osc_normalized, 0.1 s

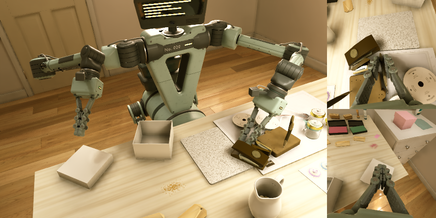R 440 -469 137, 65 -42 -64, -54 -84 0, 0. L 597 23 28, 9 -58 -81, -99 -15 0, 16. Camera 1090 -404 609, -78 24 -58, 36 93 -9

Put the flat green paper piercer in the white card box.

[0.000, 0.000, 0.000, 0.000, 0.000, 0.000, 1.00, 0.000, 0.000, 0.000, 0.000, 0.000, 0.000, 0.86]
